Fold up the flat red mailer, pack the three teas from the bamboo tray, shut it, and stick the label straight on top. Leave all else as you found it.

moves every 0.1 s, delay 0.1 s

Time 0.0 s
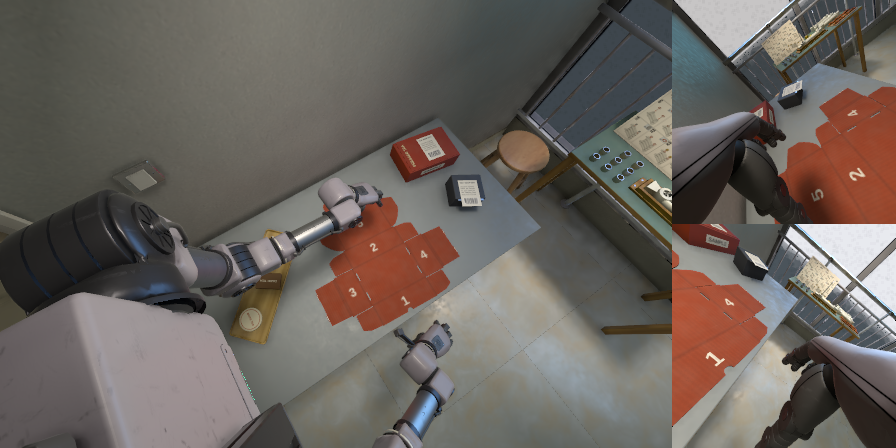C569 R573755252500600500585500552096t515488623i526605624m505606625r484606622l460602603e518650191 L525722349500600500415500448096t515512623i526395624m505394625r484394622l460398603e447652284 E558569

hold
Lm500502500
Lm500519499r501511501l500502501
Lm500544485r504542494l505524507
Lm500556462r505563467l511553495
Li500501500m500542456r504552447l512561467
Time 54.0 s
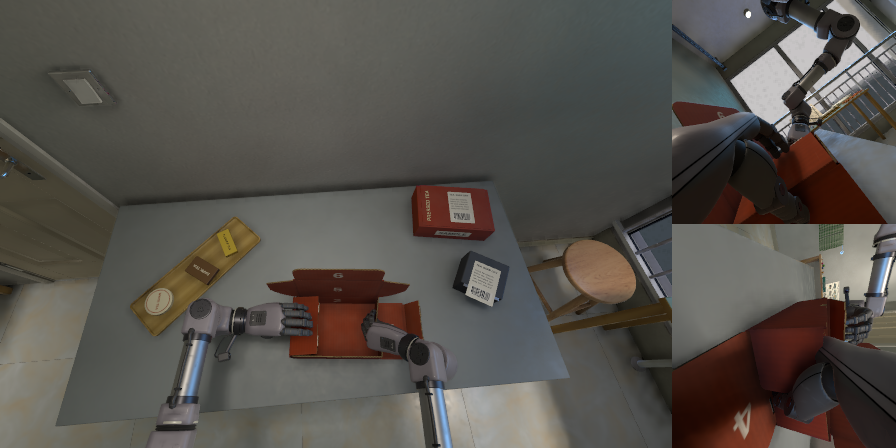C563 R527722283492573568401501487000t515541623i521553626m505551625r489549621l472547609e546652183 L475702275568573501427568500065t514499626i524419625m505418625r486421622l465421609e427654204 E500563

L500504498499500507500m500502500r500502500
L501504498499500509500t501497500i500502500l500502500
L502504498500500512500t501497500m500502500r500502500
L503505498500500514500t500497500i500502500m500502500r500502500l500502500
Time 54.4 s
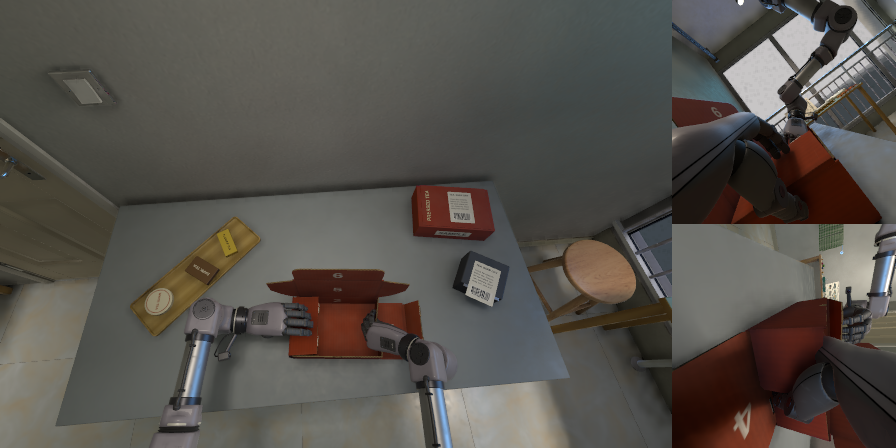C563 R527722283492573568401501487000t515540623i521553626m505551625r489549621l472547609e546652183 L474704275560580500420560500061t515496625i523421625m505419625r487423622l466423609e430654202 E500563

L504506498500500514500t500497500i500502500m500503500r500502500l500502500
L503507497503500512500t500497500i500502500r500502500
L503509497507499510500t500497500i500502500m500503500r500503500l500502500
L502510498512499507500t500497500i500502500l501502500
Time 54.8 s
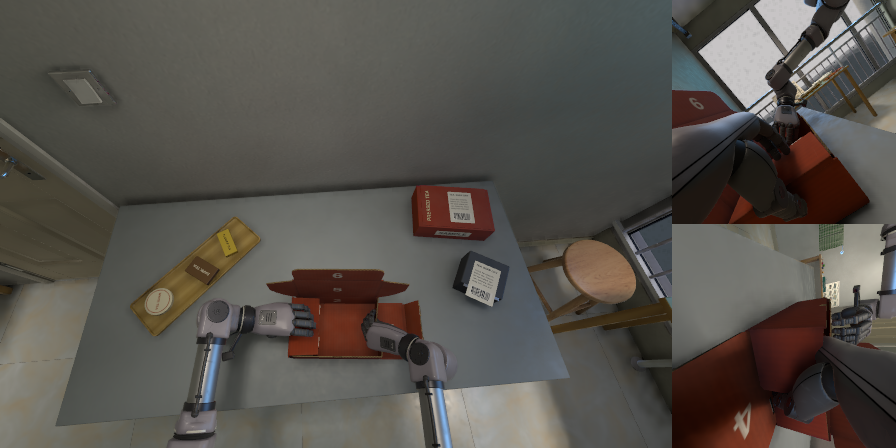C563 R527722283492573568401501487000t515540623i521553626m505551625r489549621l472547609e546652183 L475706275544590503410544501056t515493625i523423625m505422625r487425622l466424609e438655199 E500563

L502510499516500504500t500497500i500503500m500503500r500503500l501503500
L501510499518500503500t500497499i500503499
L501510500519499502500t500496499i500504499m500503499r500503500l501503500
L501510501520499501500t500495499i500504499m500503499r500503500l501503500
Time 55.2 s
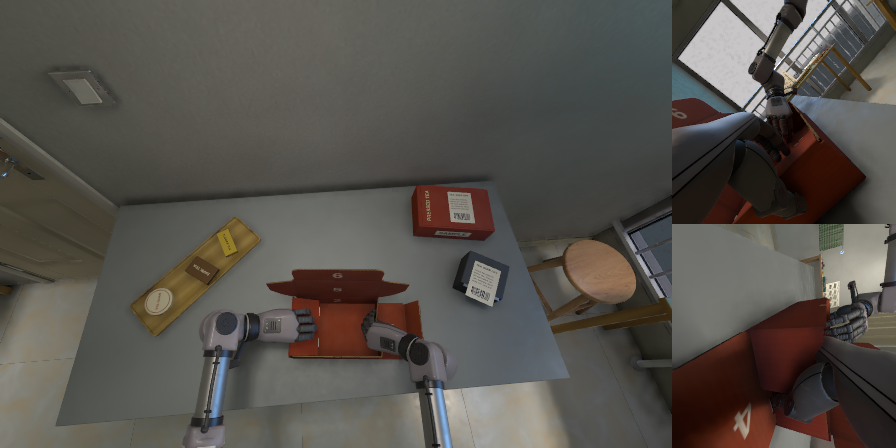C563 R527722283492573568401501487000t515540623i521553626m505551625r489549621l472547609e546652183 L475710276538589524407537510050t515491625i523426625m505425625r487428622l467427609e441654192 E500563

L500510502520500500500t500494500i500505500m500505500r500505500l501505500
L500510501519500500500i500506500m500505500r500505500l501505500
L500509502517500500500t499495500i500506500m500504500l501504500
L500506501511500500500t499493500i500506500m500504500r500504500l501504500
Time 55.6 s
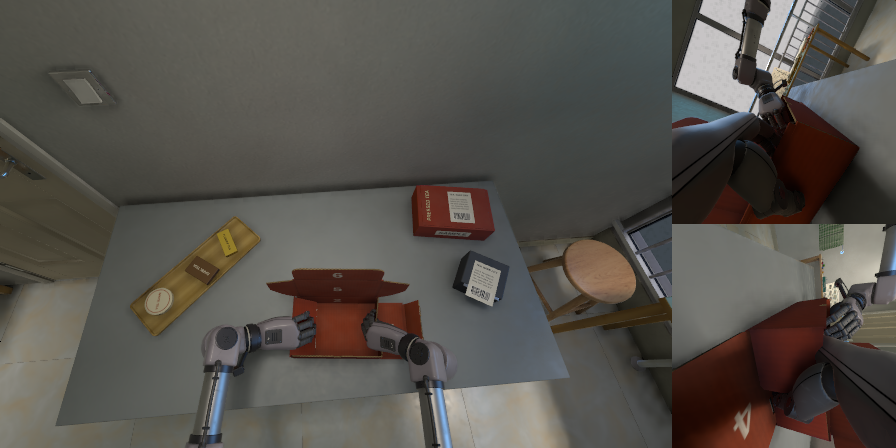C563 R528720287493573568401501488000t515540623i521553626m505551625r489549621l472547609e547650186 L477712282538579548407532520042t516487625i523430625m505430625r488434622l468433609e441652191 E500563

Lt499492499i500506500m500504500r500504500l501504500
Lm500504500r500504500l501504500
Lt499496499m500503500r500503499
Lt499498500
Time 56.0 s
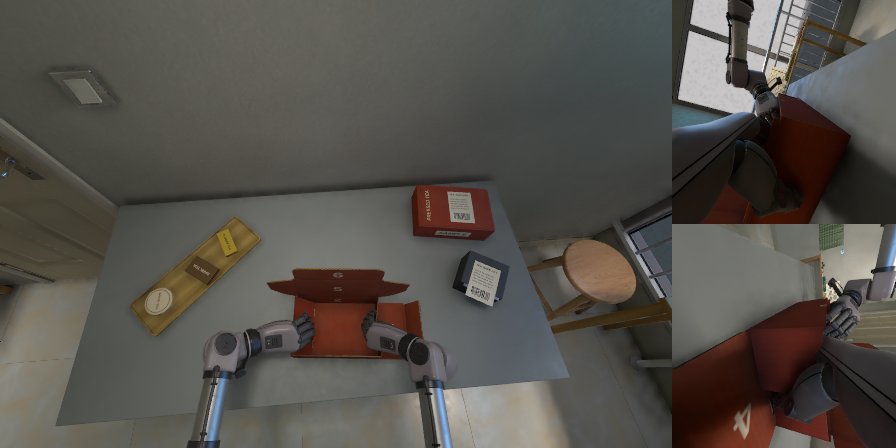C563 R528720287493573568401501488000t515540623i521553626m505551625r489549621l472547609e547650186 L477713283537576553407530522034t515484624i522433625m505435625r488438622l469438609e440652191 E500563

Lt499499500i500502499
L501501500t500495500i500503499
L499502500501500500500t500487498i500506498m500502499
L497503501502501500500t500483497i499509498m500503499
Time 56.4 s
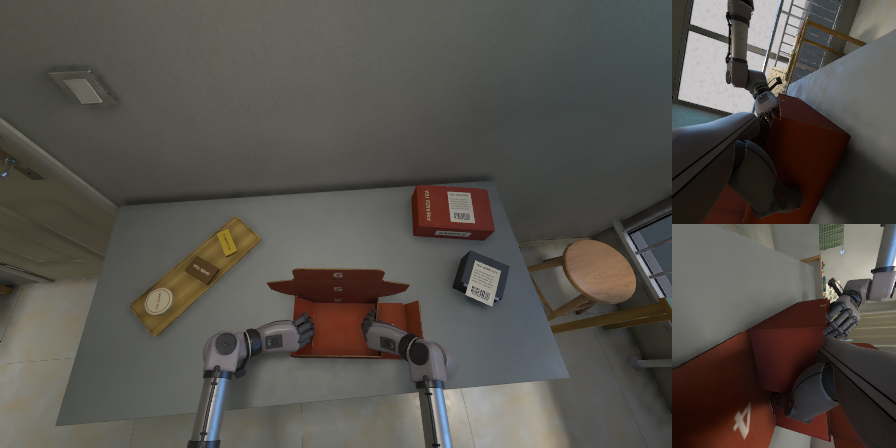C563 R528720287493573568401501488000t515540623i521553626m505551625r489549621l472547609e547650186 L477713283537576554407530522034t515484624i522434625m505436625r488439621l469438609e440652191 E500563

L497504501502501499500t500482497i499512498m500506499r500501500l500501500
L497503502502501499500t501484497i499512497m500506499r500504500l501504500
L498502502t501485497i499513496m500505499r500505500l501505500
L498503502502500500500t502485497i499515496m500506499r500505500l501505500
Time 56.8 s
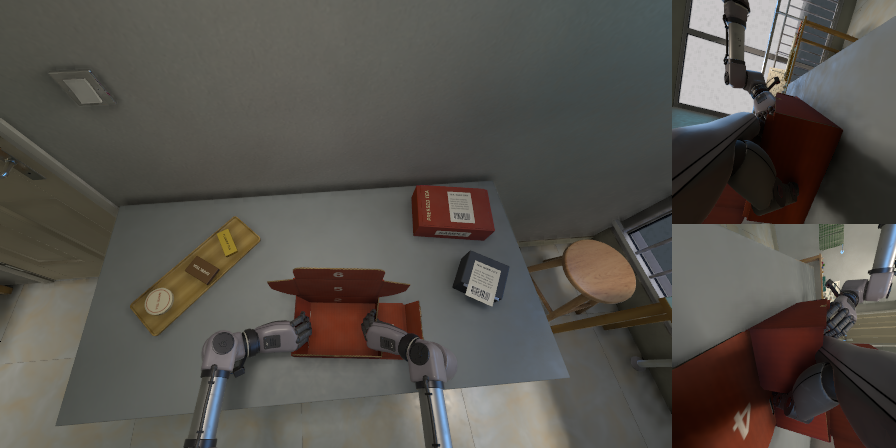C563 R529720287493573568401501488000t515540623i521553626m505551625r489549621l472547609e547650186 L475714284538574556408530524021t514475623i522437625m505440624r488443621l470442609e438652192 E500563

L497503502502500500500m500507498
L496504502502500500500i499515496m500507498r500502499l500502500
L496504503502500500500t503486497i499515496m500508498r500503499l501503500
L497504503
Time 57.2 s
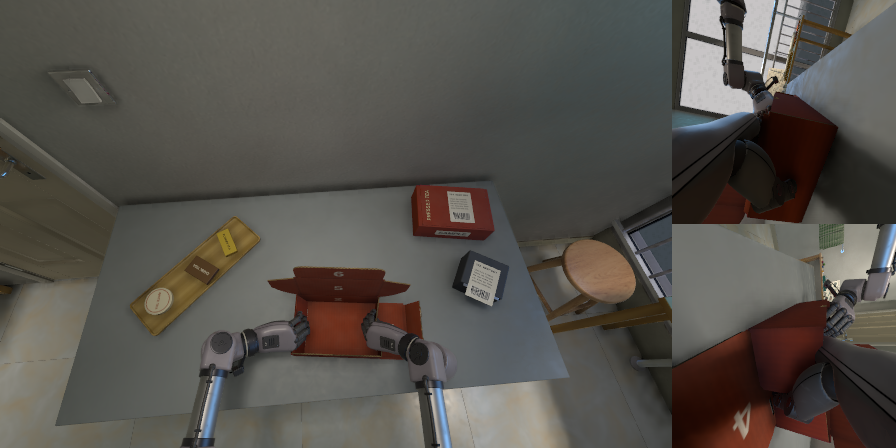C563 R529720287493573568401502488000t515540623i521553626m505551625r489549621l472547609e547650186 L475715284538572558408529525014t512471623i522441625m505442624r488444621l470444609e437652192 E500563

L498506503501499501500t505488498m500508498r500504498l500502499
L498508502501498502500m500507497r500504498l500504499
L499509502500497504500
L500511502499497504500t504488497i499508497m500503499r500501500l500502499
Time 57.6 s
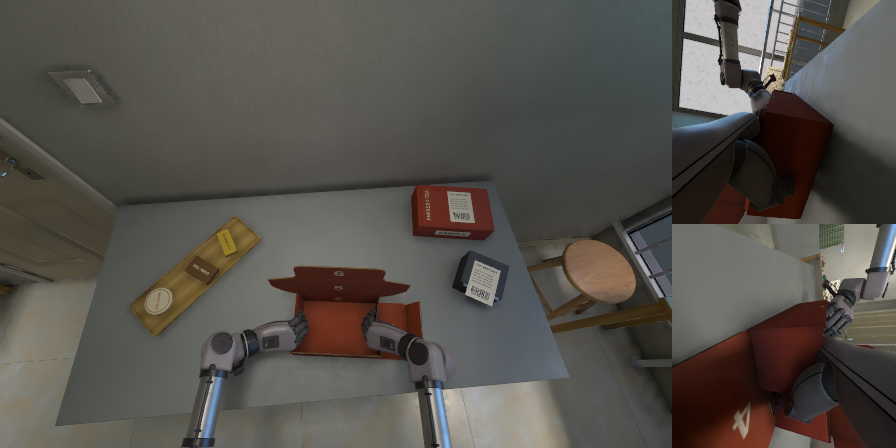C563 R527722283493573568401502488000t515540623i521553626m505550625r489548621l472547609e546652183 L472718281533572561406525522006t512468622i521447624m505447623r489445621l470443610e438653187 E500563

L501512501499496504500
L502513501499495505500
L503513501499495505500
L503514501499495506500m500503499l500501500
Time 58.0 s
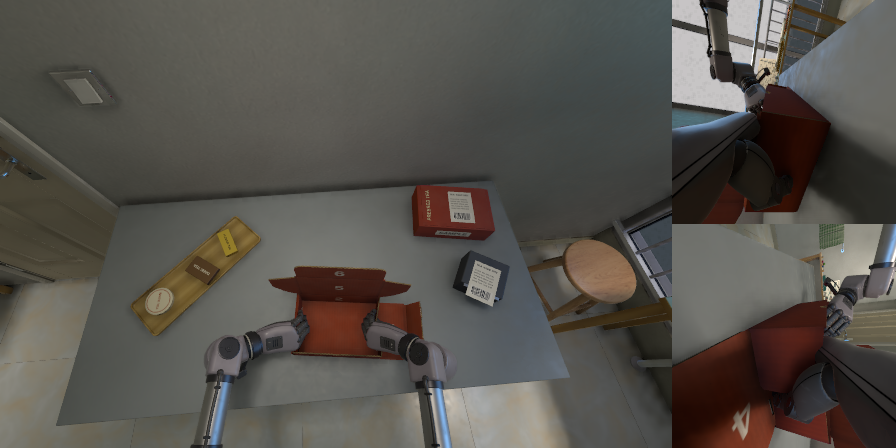C563 R527722283493573568401502488000t515540623i521553626m505550625r489548621l472547609e546652183 L472719281526574562403519518004t510466621i521447624m505446624r488445621l470442609e442653184 E500563

L503514502499495506500
L503514501499495505500
hold
L503513501
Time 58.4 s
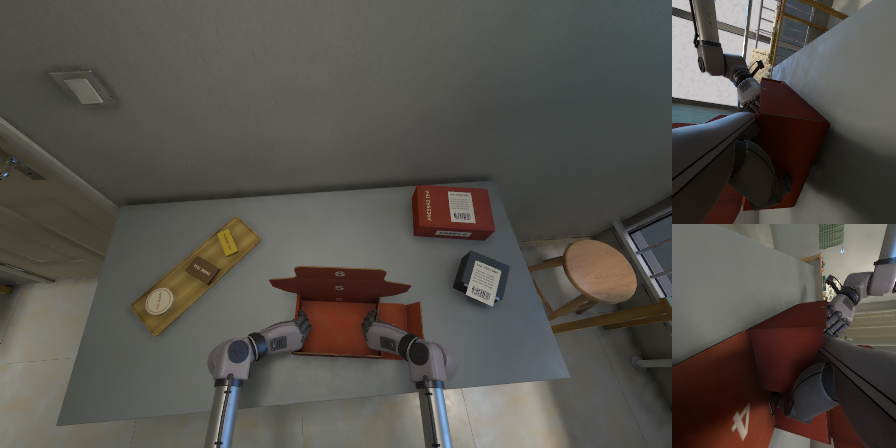C563 R527722283493573568401501487000t515540623i521553626m505550625r489548621l472547609e546652183 L472719281518576563402513513004t511465621i521447624m505446624r488445621l470443609e447652183 E500563

hold
hold
L502509503500502500500t503495499i500503499m500502499
L502505506500504499500t500499500i500501500m500501500r500501500
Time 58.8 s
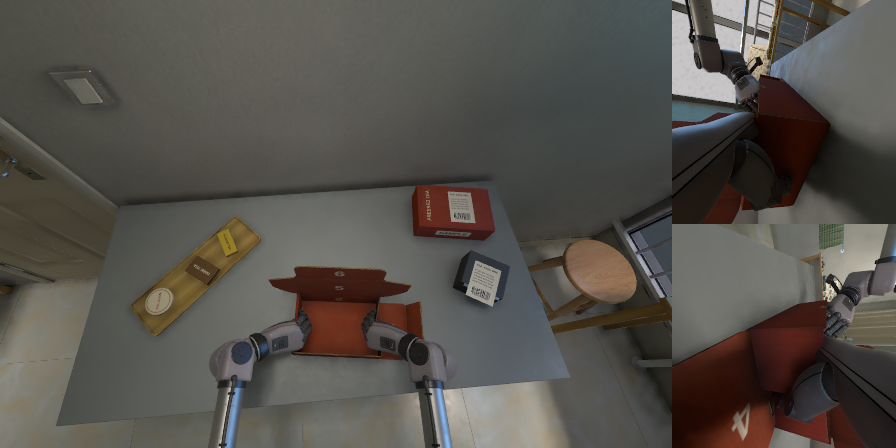C563 R528720287493573568401501488000t515540623i521553626m505550625r489548621l472547609e547650186 L474718285517576563402512512004t511466621i521447624m505446624r489445621l470443609e448651187 E500563

L503501506500505496500t500501500i500499500m500499500r500499500l500499500
L503497504501506493500i500499500r500498500
L501496501500508491500i500498500m500498500l500498500
L500497499500509490500t499499500m500498500r500498500l500498500
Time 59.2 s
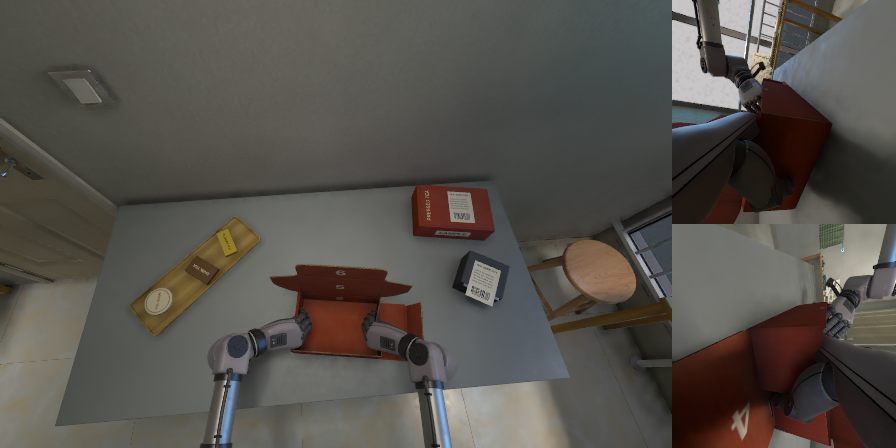C563 R529720287494573568401502489000t515540623i521553626m505550624r489548620l472547609e547650186 L475716287527574561404518520010t511470622i521445625m505445624r488444621l470442609e443652191 E500563

L499497500500507491500t499501499i500497499m500495499r500495500l499495500
L499498499500504494500t501506501i501489500m500491500r499491500l499494500
L500499499500503496500t502508502i501487500m500489501r499491500l499493500
Lt503508502i501489500m500492501r499492500l498493500
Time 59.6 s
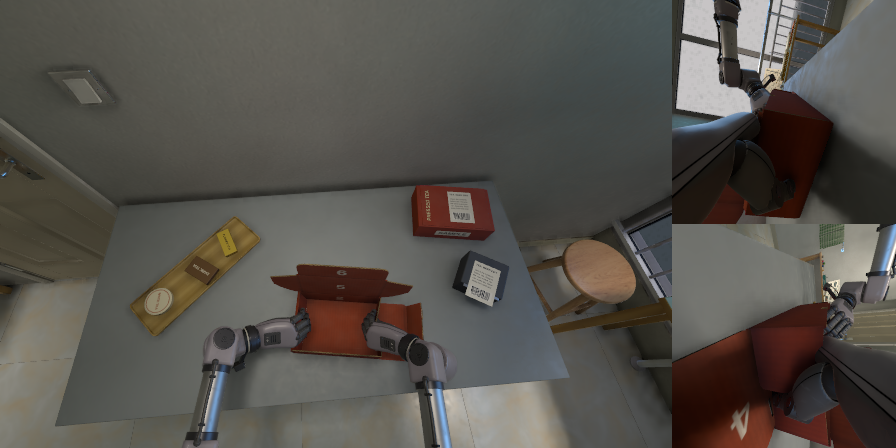C563 R529720287493573568401502489000t516540623i521553626m505550624r489548620l472547609e547650186 L475715287539571559408528527022t512474622i522436625m505437624r488437621l469437609e438652195 E500563

L499501498t503504502i501493500
Lt502500501i500497500
Lt501497500
Li500502500
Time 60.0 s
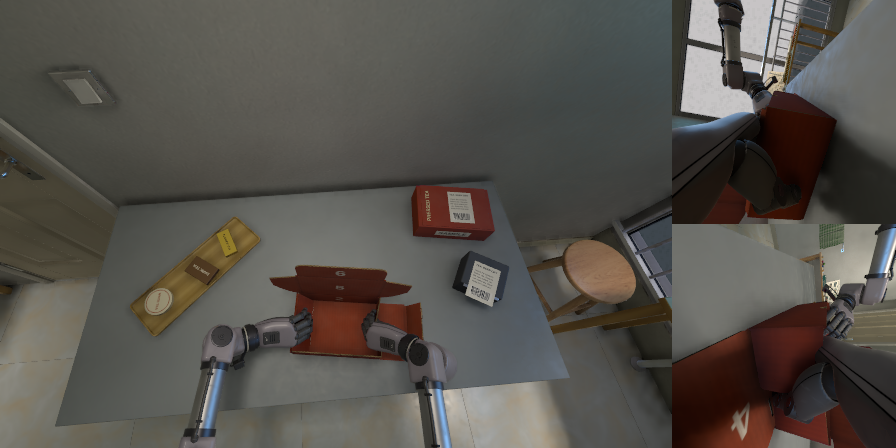C563 R527722283493573568401502488000t515540623i521553626m505550625r489548620l472547609e546652182 L473717283540570559408529528035t515479625i523426625m505431625r487431621l467431609e436654191 E500563

L500502497t500497499i500503500
L500503495t500497500i500504500
Li500504500
Lt500496500i500501500r500502500l500502500
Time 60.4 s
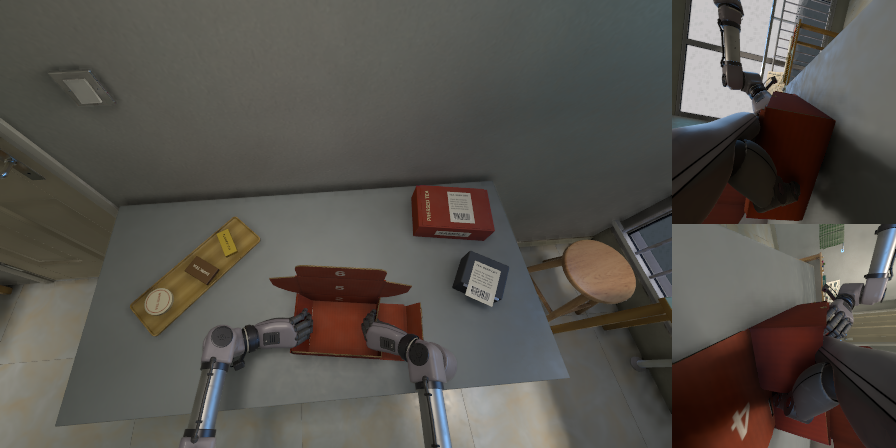C563 R527722283493573568401502488000t515540623i521553626m505550625r489548620l472547609e546652182 L473717282540571559408529528030t515476624i523429625m505431625r487431621l467431609e436654191 E500563

Lt501491498i500502500m500502500r500503500
Lt501494499i500501500m500501500
L500501497t501492498i500503499m500503499r500503500l501502500
L499501497t501488497i500506499m500503499
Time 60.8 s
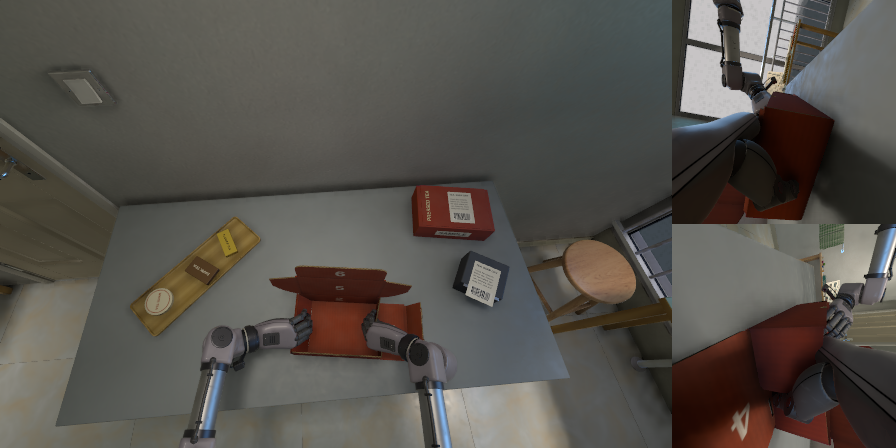C563 R527722283493573568401502488000t515540623i521553626m505550625r489548620l472547609e546652182 L473717282540571558408529528027t515474624i523430625m505433625r488434621l468433609e436654190 E500563

L498502498t502482495i499509498m500505499
L498503499t503480494i499509498l500501500
L498505499t503481494i499508498m500504499
L498507498500500501500t503480493i499507498
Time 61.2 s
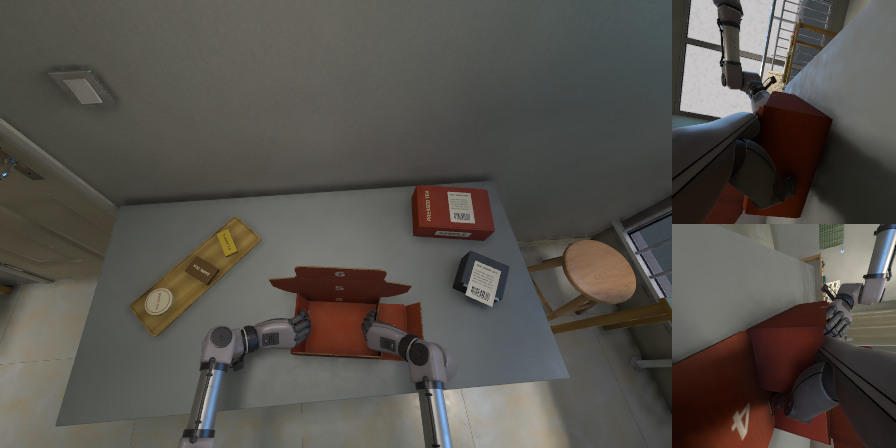C563 R527722283493573568401502487000t515540623i521553626m505550625r489548620l472547609e546652183 L473718282539571559408529527018t514469623i522435624m505437624r488436621l468434609e436654191 E500563

L499509498500500501500
L499511498501500502500
L500512498501499502500
L501513499501498504500
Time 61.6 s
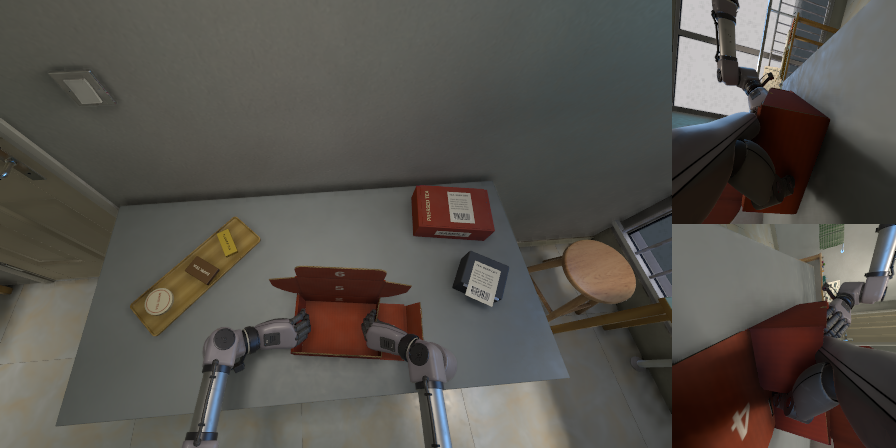C563 R527722283493573568401502487000t515540623i521553626m505550625r489548620l472547609e546652183 L472719282534573559406525523012t512466622i522438623m505439623r488436621l468435609e438654189 E500563

L503513499502497505500
L504513499503496506500
L506514499503495507500t505483494i499507498m500505499r500501501l500502500
L507515499503494508500r500504501l501504500
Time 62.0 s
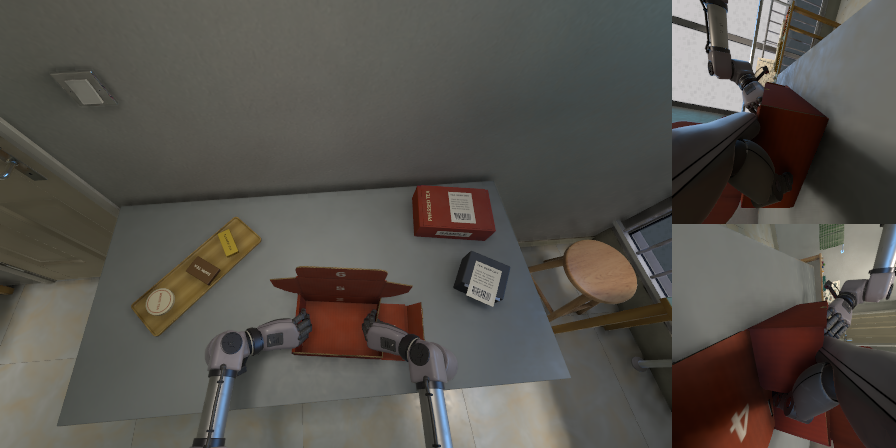C563 R526722283492573568401501487000t516540623i521553626m505550624r489548620l472547609e546652182 L472720282525576560403517518010t512462621i522437623m505437624r488436622l468435609e443654187 E500563

L508515499503492509500i499508498
L507515499
L506515499504496504500r500505498
hold
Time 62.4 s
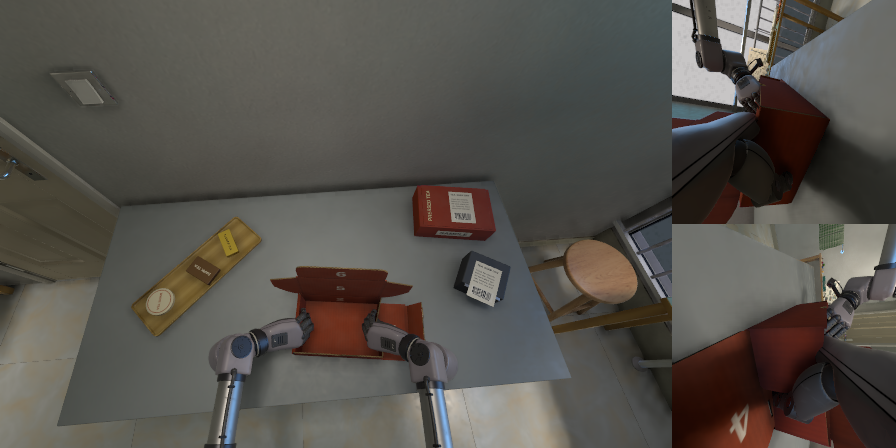C563 R527722283492573568401501487000t516540623i521553626m505550624r489548620l472547609e547652182 L472720282519578560402513514009t512462621i522437623m505438624r488439622l469438609e447653185 E500563

hold
L506511499504499501500t503491497i500504499m500503499r500502499
L506506499504501499500t500499500i500501500m500501500r500500501
L506502499503502496500t500500499i500499500m500499500r500499500l500499500
L506498499503504494500t500500499r500498500
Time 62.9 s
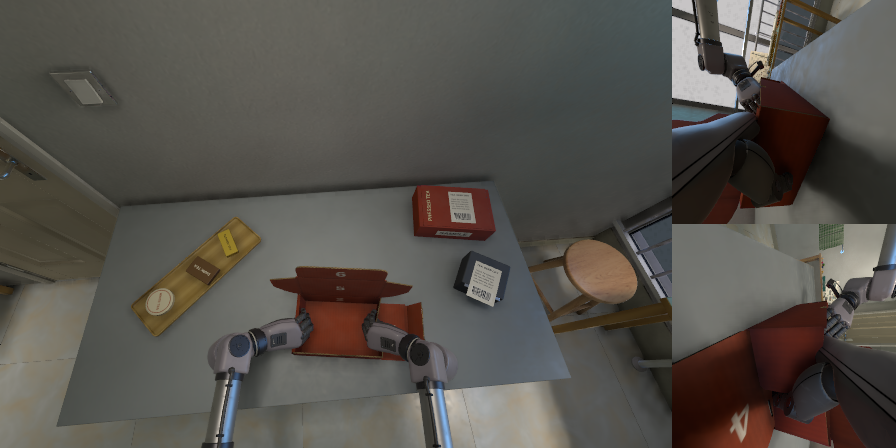C563 R528720287493573568401501488000t516540623i521554626m505550625r489548620l472547609e547650186 L474718286523577560403515518012t512465622i522438623m505439623r488439622l469438609e445652191 E500563

L504497498503506492500t500498499i500498500m500498500r500498500l500498500
L503497498502507491500t500497499i500499500m500498500r500497500l500498500
L501498498501506492500t499494499i500499500
L501498499501504495500t499492498l500499500
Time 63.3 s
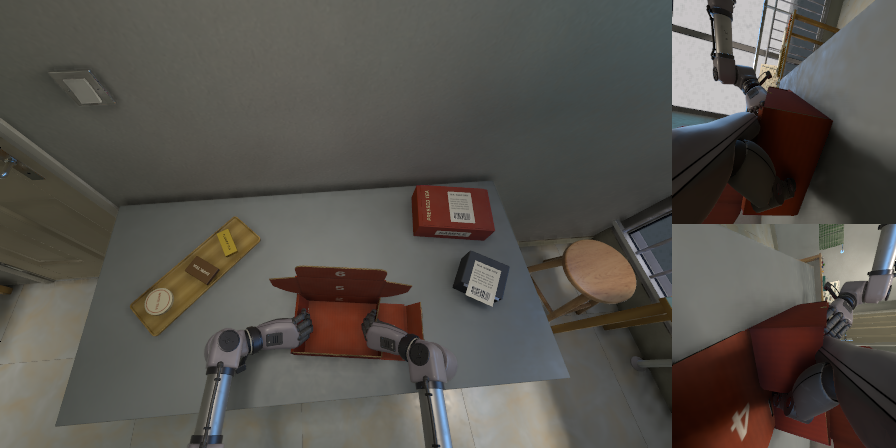C563 R528720287493573568401501488000t516540623i521553626m505550625r489548620l472547609e547650186 L475716286536573558407526526021t513472623i522434624m505436624r488436622l468436609e439652194 E500563

L501499499501502497500t499490498
Lt499489497
L502500499501501499500t499488497
Lt499487496i500502499
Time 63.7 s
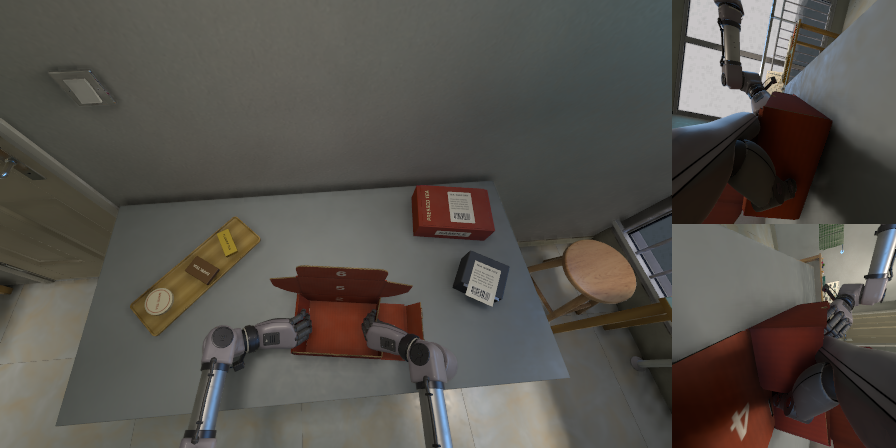C563 R528720287493573568401501488000t516540623i521553626m505550625r489548620l472547609e547650186 L475716286540572558408528528022t512471623i522433624m505435624r488435622l468436609e438652195 E500563

Lt502499501i500496502m500499502r500502500l500502500
L501501499t502502501m500502501r501506500l501506500
L500502499t502503501i500496501m500503501
L498504500t501498500i500501500m500499500r500500499l500498500
L498505500t501492498i500504499m500500499r500497500
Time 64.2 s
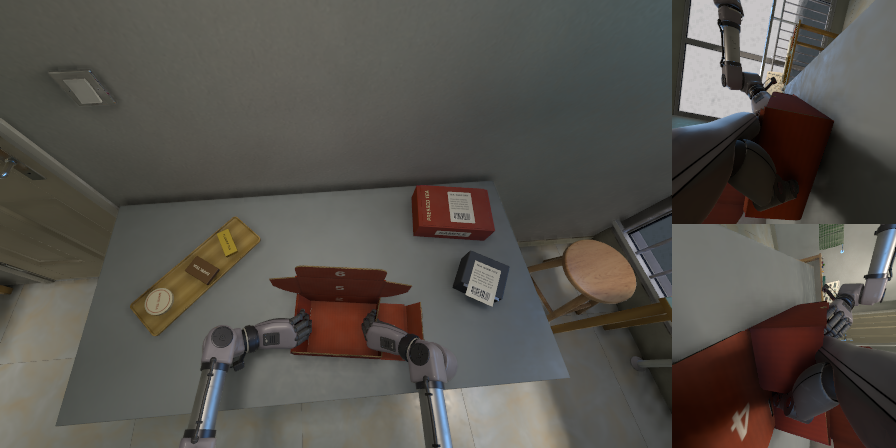C563 R527722283492573568401501487000t515540623i521553626m505550625r489548620l472547609e546652183 L473718282540571558408529528026t514474624i523429625m505436625r488440622l469441610e436654191 E500563

L498507500500500501500t501486497i499507499m500501499
L499509499500499502500t501486497m500504499r500501500
L499511499501498503500r500501499
L500513499501498503500i500504499
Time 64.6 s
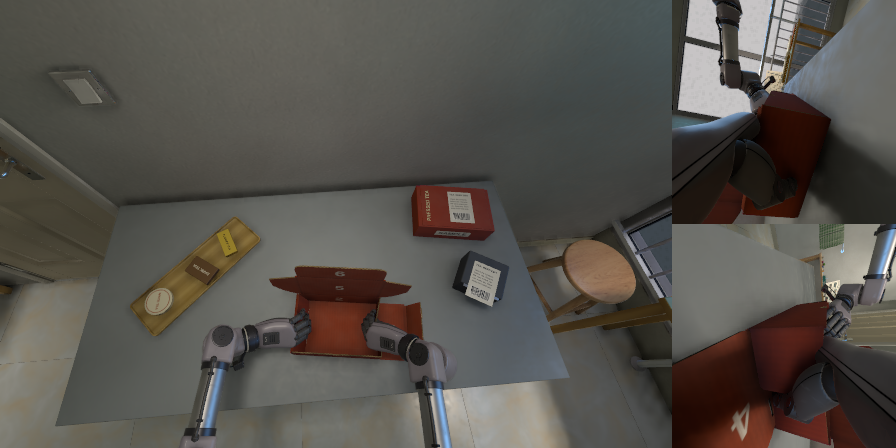C563 R527722283493573568401502487000t515540623i521553626m505550625r489548620l472547609e546652183 L473719282537572558407527526019t513470623i522434625m505437624r488438622l468436610e437654190 E500563

L502514499501497504500m500501500
L503514499502496506500r500501500
L504514499503495507500
L506515500503494508500r500501500
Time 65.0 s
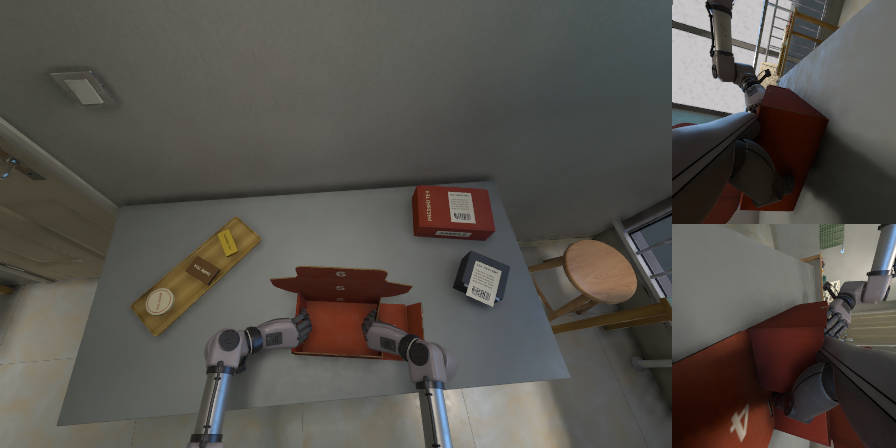C563 R527722283492573568401502487000t516540623i521553626m505550625r489548620l472547609e546652183 L472720282528576559404520520013t513465623i522435624m505437624r488438621l468436610e441654188 E500563

L507516500504493508500t503492498i500504500m500504500l501503500
L508516500505492509500m500504499
Lt503492498
Lt503492498i500505499m500505499l500502500
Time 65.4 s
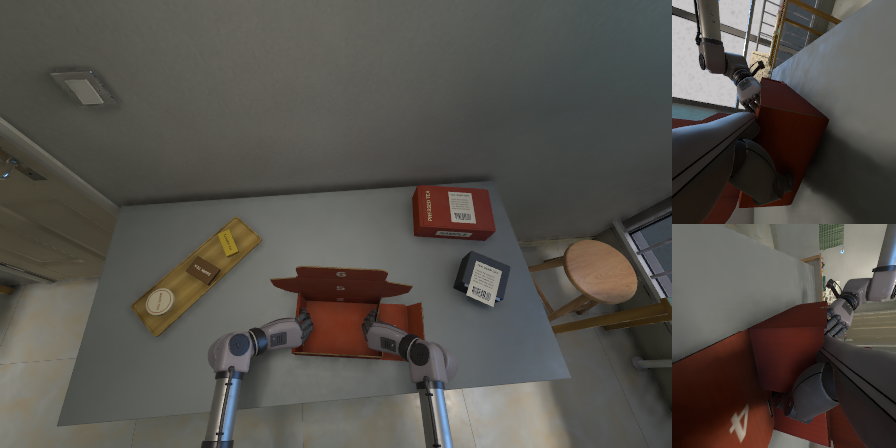C563 R526722283492573568401501487000t516540623i521553626m505550624r489547620l472547609e547652182 L472720282519578560402513515012t513463622i522435625m505437625r488437621l469438610e447653186 E500563

hold
Ll500502499
Lt502494498i500504499m500504499l500502500
L507511499504498502500t501498500i500501500m500501500r500501500l500501500
L506506499504500499500t500501500i500499500m500499500r500499500l500499500
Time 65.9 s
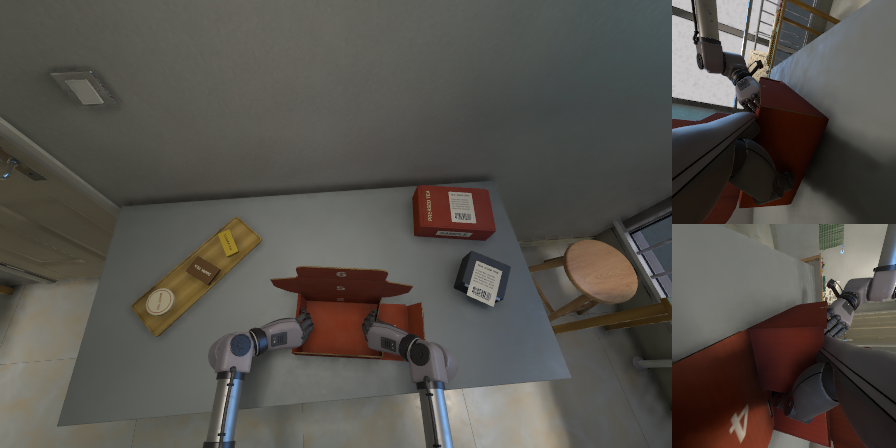C563 R527722283492573568401501487000t516540623i521553626m505550624r489548620l472547609e547652182 L472720282521578559402514517012t513464623i522436625m505437625r488438621l469439610e446653186 E500563

L506501499504501497500
L506497499504502495500t500500499i500498500m500498500r500498500l499498500
L505496499504505492500m500498500r500498500l500498500
L502497498503507491500t499499499i500497500m500497500r500496500l499496500
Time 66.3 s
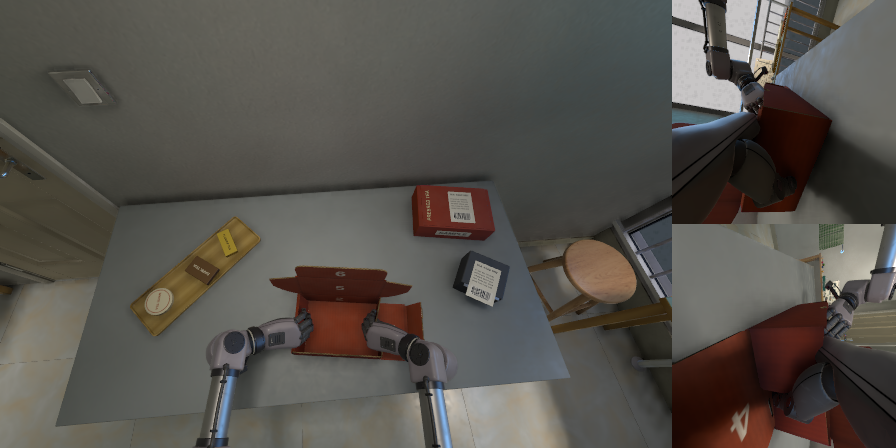C563 R528720287493573568401501488000t516540623i521554626m505550625r489548620l472547609e547650186 L475716286532575559405522523022t514471624i522433625m505435626r488436621l469438609e442652193 E500563

L501498498502505493500i500497500m500497500
L501499498501504495500t498495499
Lt498493498
Lt498491498
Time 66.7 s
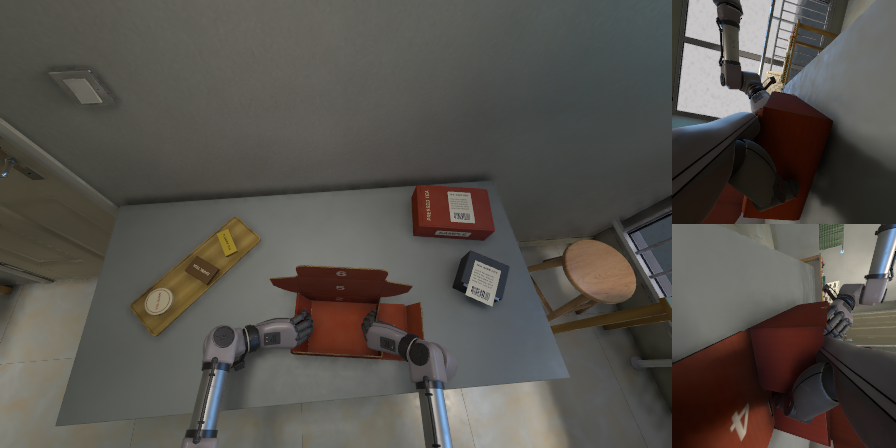C563 R528720287493573568401501488000t516540623i521553626m505550625r489548620l472547609e547650186 L475716286540572557408528529027t515473624i523429625m505432626r487433621l468434609e438652195 E500563

L501500499t498490497i500501499
Lt498489497i500502499
Lt500498500i500500499m500502500r500501500l500502500
L500501499t500501501i500499501m500506500r500505500l501505500
L499502499t500501501i500498501l501505500
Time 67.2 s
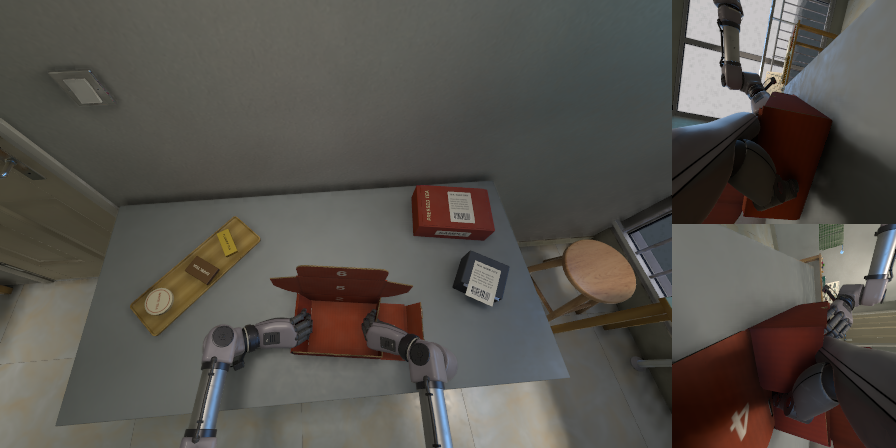C563 R528720287493573568401501488000t516540623i521554626m505550625r489548620l472547609e547650186 L475716286540571557408528529028t515474624i523428625m505434626r488434622l468436609e438652195 E500563

L498504500t500499500m500501500r500502500l500499500
L497506500t501487497i500505499m500502498
L498507499t502477492i499511497m500504497
L499509499500499501500t503471489i499515496m500508496
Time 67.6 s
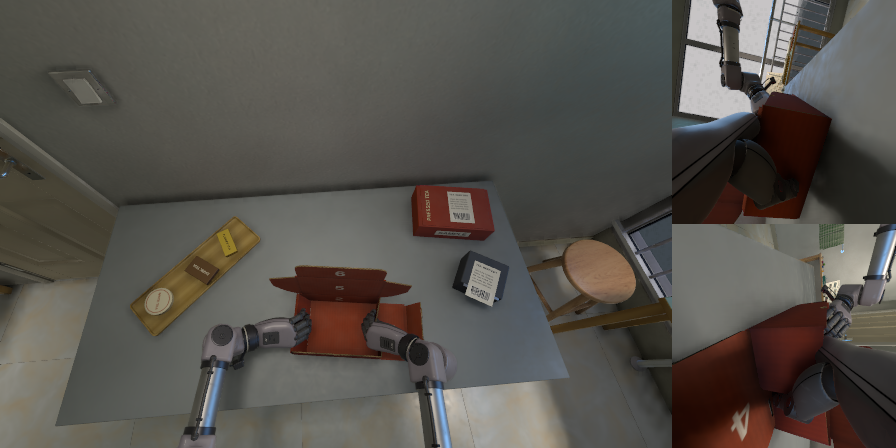C563 R527722283493573568401502487000t516540623i521553626m505550625r489548620l472547609e546652183 L473718282540571558408528528023t515471624i522431625m505435625r488436622l468435609e436654192 E500563

L499512499500498503500t503473490i499510497m500508497
L500514499501498503500i499507498m500505498
L502514499502498504500
L503515499502497505500t505478491
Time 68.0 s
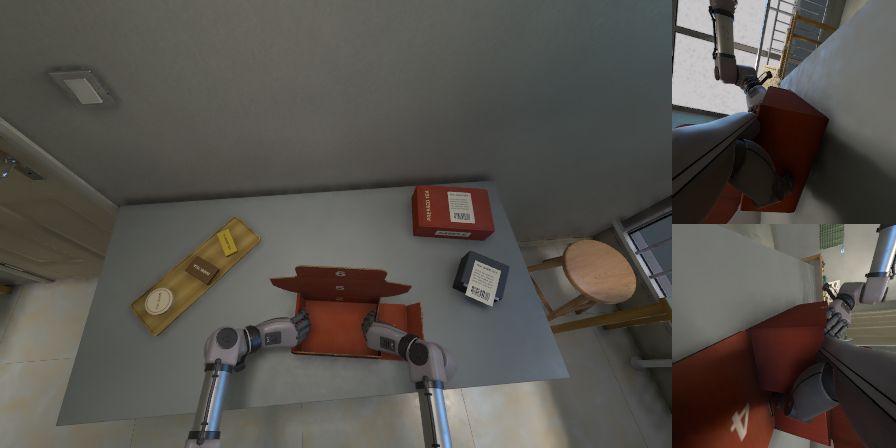C563 R526722283493573568401502487000t516540623i521553626m505550625r489548620l472547609e546652183 L472720282531575558405522522011t513465622i522438623m505439623r488436622l468435609e439654189 E500563

L505516499503496506500
L506516499504495507500
L507517499504493509500t505478491i499509498m500508498r500502500l500502500
L508518499505492509500r500503500l501503500
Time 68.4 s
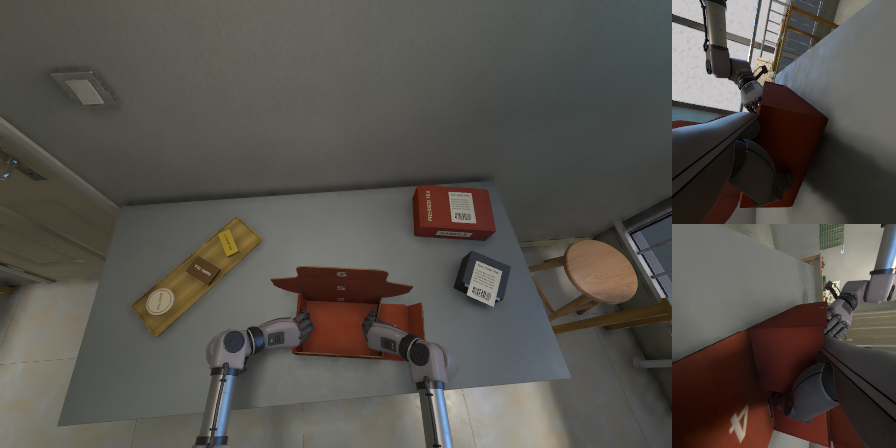C563 R527722283492573568401501487000t516540623i521553626m505550624r489547620l472547609e547652182 L472720283524577559403517518010t513462621i522436623m505437624r488436622l468436609e444654187 E500563

L508518499505493507500
L507517499r500504499
hold
hold
L504512498503497503500
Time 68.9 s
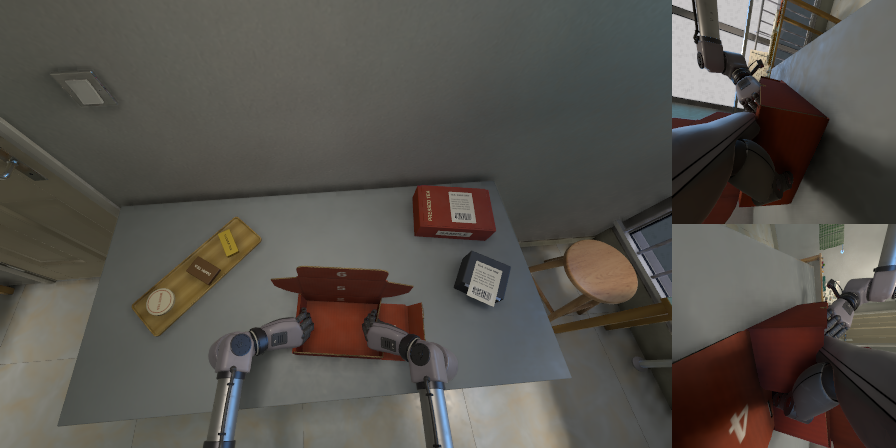C563 R527722283492573568401501487000t516540623i521553626m505550624r489547620l472547609e547652182 L472720283520578559402514515010t513462622i522437623m505438624r488438622l469438609e446653186 E500563

L502507497502499501500
L500504497501499497500
L499501497501498494500t505478491i499509498m500508498r500504499l500502500
L499500497502498494500
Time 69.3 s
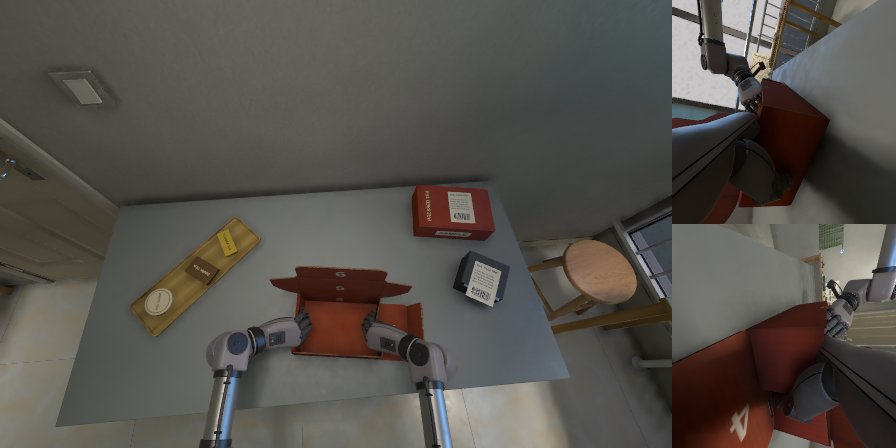C563 R528720287493573568401501488000t516540623i521554626m505550625r489548620l472547609e547650186 L473718287524578557403518516006t513462622i522441623m505441623r488440621l469438610e444652191 E500563

L499500497502499494500t505477490i500504499m500506499l500504499
L499500498t505476490i500504499m500506499
Lr500503499
Lt505475489m500506498
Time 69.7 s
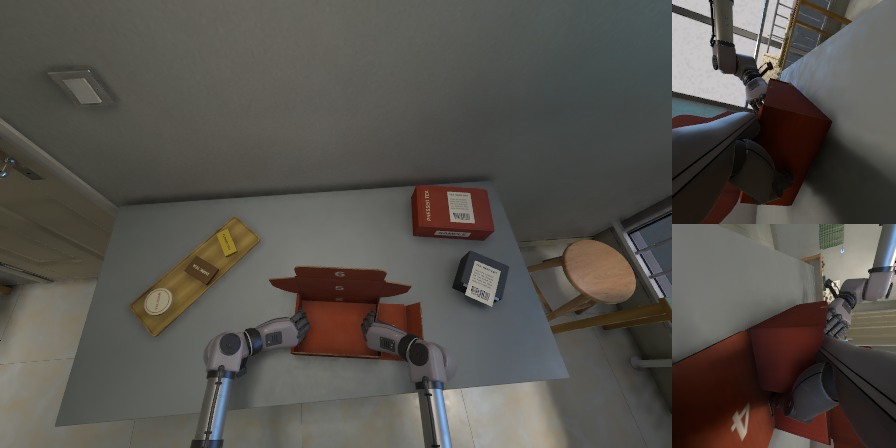C563 R528720287493573568401502488000t516540623i521553626m505550625r489548620l472547609e547650186 L473718286527577558404523515004t513462623i521442623m505442624r488440622l469437610e442652191 E500563

hold
hold
L500503498501501499500
L500506498501501500500
L500508498501501501500l500504499
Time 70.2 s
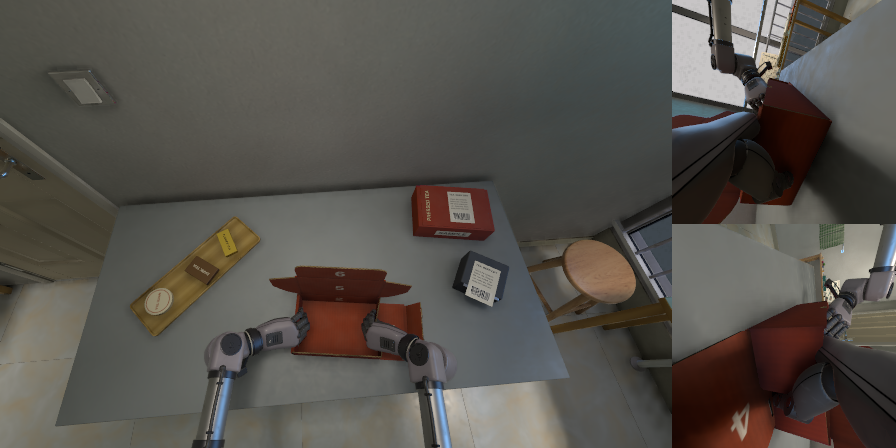C563 R527722283493573568401502487000t516540623i521553626m505550625r489548620l472547609e546652182 L471720282526577558403522514004t512462622i521442623m505442624r488440622l469437610e441653187 E500563

L500510498501501502500
L500512498502501502500t506476490i500506498m500507498l500502500
L501514498502501503500
L501515498502501503500
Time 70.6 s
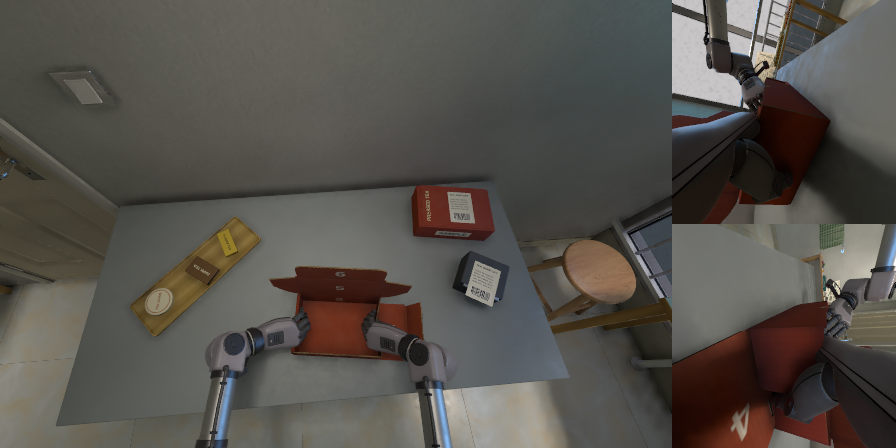C563 R527722283493573568401502487000t516540623i521553626m505550625r489548620l472547609e546652182 L471720282523578558403518514004t512461622i521442623m505442625r488440621l469438610e443653187 E500563

L501516497502500502500m500507497l500503499
hold
L501516497502501501500
hold
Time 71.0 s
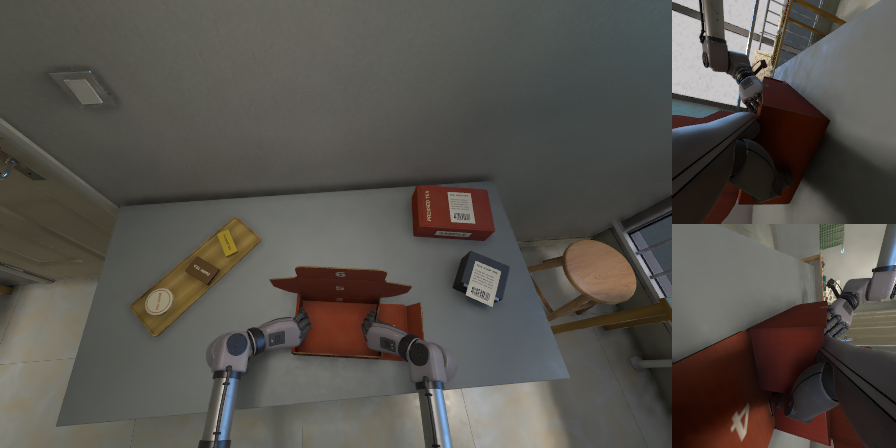C563 R527722283493573568401502487000t516540623i521553626m505550625r489548620l472547609e546652182 L471720282522579558402517515004t512461622i521442623m505442624r488440621l469438609e444653187 E500563

Ll500501500
Lt506479491i500505498
L501512498503500498500t505483493i500503499m500506498r500502499
L500507498502500495500t505486495i500502500m500505499
L500505498502500494500t504488496i500501500m500504499
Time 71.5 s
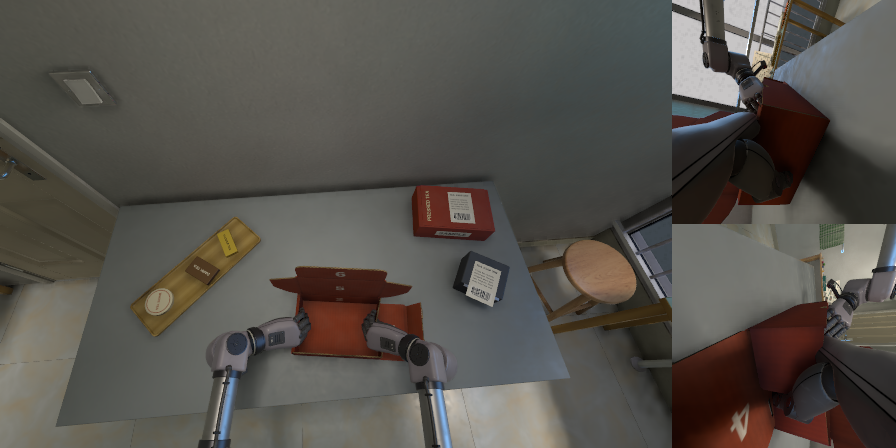C563 R527722283493573568401502487000t516540623i521553626m505550625r489548620l472547609e546652182 L471720282524578557403519514005t512461623i522442623m505442625r488440621l469437609e442654187 E500563

L500503498502500495500t504489496r500501500
L499503498502500496500t504489496i500500499
L499503498502501497500t504489497i500499500m500503499l500502500
L499505498t504490497
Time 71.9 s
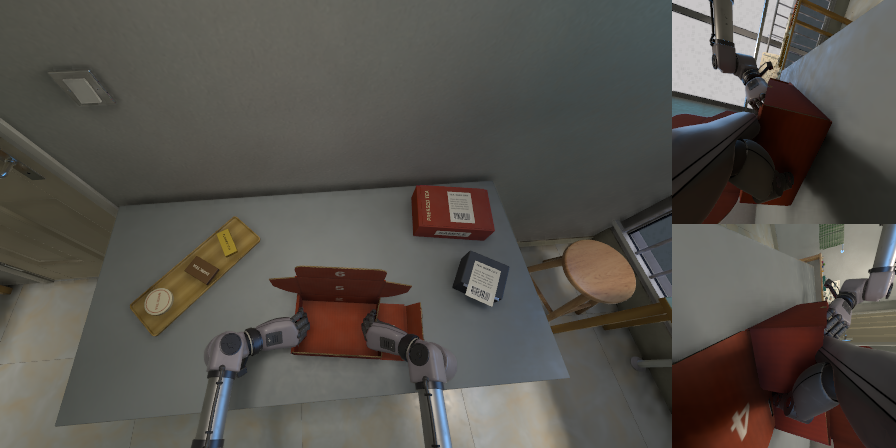C563 R528720287493573568401502488000t516540623i521554626m505550625r489548620l472547609e547650186 L473718286528577558404524514006t513463623i522441623m505442625r488439622l468436610e441652191 E500563

L500507498501501500500t503490497
L500509498l501503499
L500512498502501501500
L500513498502501502500t504491497
